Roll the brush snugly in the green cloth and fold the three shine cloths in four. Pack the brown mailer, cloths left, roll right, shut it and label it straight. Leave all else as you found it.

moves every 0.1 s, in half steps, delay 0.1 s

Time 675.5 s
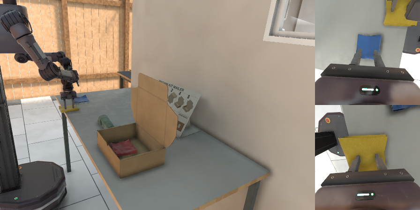C519 R340661649500600501585499553045e346573573 L338633697537592489418528451035e237573694

hold
hold
hold
R497494494 L493502483500500500505
R497482494 L487504468500500500510
R498474495 L482506461
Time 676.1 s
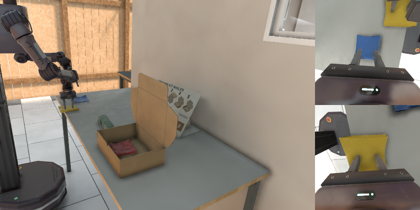C519 R340659648500600500584500553045e346573572 L337634694537592489418528451035e235574693

R497472496 L481506460500500500515
R497476496501500498500 L482508458
R499478497506500497504 L484508457502500496500
R501480494514498491500 L484508457506498492500
R501480489520496488507 L483506455510498490504
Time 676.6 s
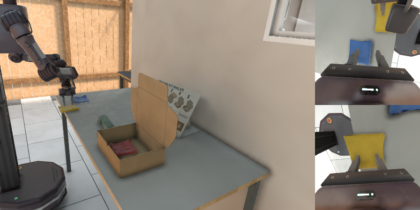C519 R340653648503600505584494554045e347573567 L333636683540591491419531451050e226572689

R501480480524496485500 L483504452510498490500
R502480471525494484500 L483504452509498487500
R502480467525494484500 L483506452510498485500
R502480462526494485505 L482506454512498486504
R501480460528494486500 L482506454512496486500
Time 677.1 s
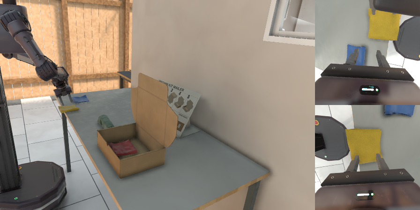C519 R340647640517594528578470554057e356564546 L328638670550587500423544453058e216565690

R499480456529496484503 L483504455512496486500
R497482455529496484500 L481506456512496486500
R495484459529496484503 L480508457512496486505
R491486466528496481500 L481510460512496486500
R487488473528496481503 L481510463513496484500
